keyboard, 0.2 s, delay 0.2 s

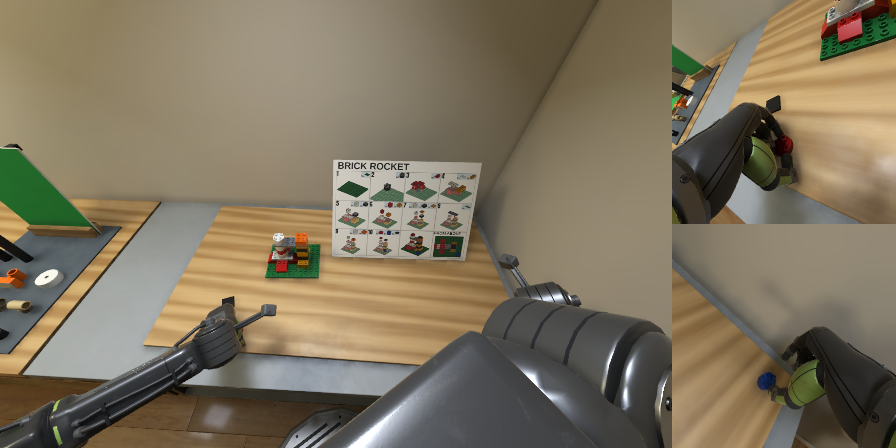R 433 576 219, -1 100 3, 99 1 13, 28, tips 15 17 124, 15 76 125, 7 43 74, -10 40 66, -21 39 60. L -256 655 249, 0 100 0, 57 0 -82, 16, tips 17 -25 106, 17 -67 107, 6 -44 71, -10 -40 63, -21 -39 57. Base. Head -31 46. Camera 663, 0 72 70, 100 0 0

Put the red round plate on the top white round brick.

L> d6 r33 w17 e5 x15 middle 0 0 -2 ring 0 0 -1 little 0 0 -1
